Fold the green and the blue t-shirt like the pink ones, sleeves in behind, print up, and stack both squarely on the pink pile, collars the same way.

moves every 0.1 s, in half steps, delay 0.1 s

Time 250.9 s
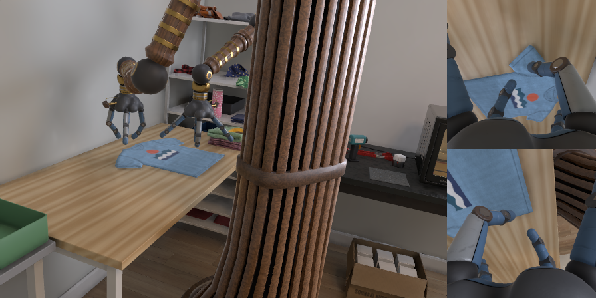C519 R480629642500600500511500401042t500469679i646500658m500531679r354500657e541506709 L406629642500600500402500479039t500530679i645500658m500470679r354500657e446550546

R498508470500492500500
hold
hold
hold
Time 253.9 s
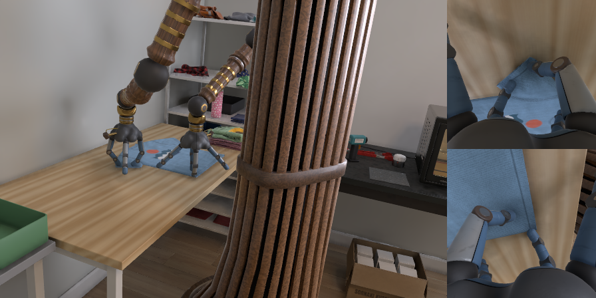C519 R479661640500600500516500401041t500470678i646500658m500530679r354500657e538522692 L405661646500600500402500479040t500530678i645500658m500470678r354500657e445551558

R502504504t500515492i493500506m500476487r508500506 Lt500483491i492500506m500525487r508500507
R502502504t500518490i492500506m500473484r508500507 Lt500482490i492500506m500526484r509500508
R502500504t500514493i492500506r508500506 Li492500506m500518489r508500507
R502498504i492500506m500490495r508500506 Lt500493497i492500505m500509495r509500506
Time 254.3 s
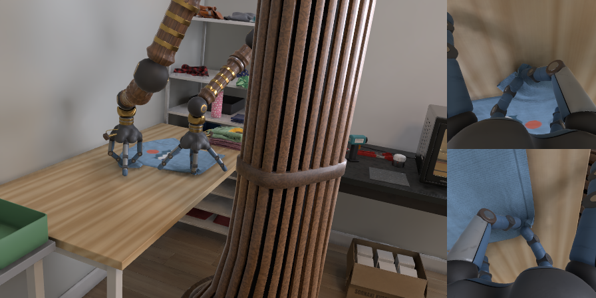C519 R478662641500600500516500401000t500487670i638500664m500506666r361500663e538523692 L405662646500600500402500479000t500512670i638500664m500493667r362500664e445551558

R502498504t500506497i492500505r509500506 Li492500505m500508496r507500505
R502498506t500508496i492500505m500490495r503500502 Lt500493497i492500505m500509496r505500503
R502498506t500512495i492500505m500488495 Lt500488495i492500505m500513495
R502498506t500514495i492500505m500488495r496500498 Lt500487495i493500504m500513495r498500499
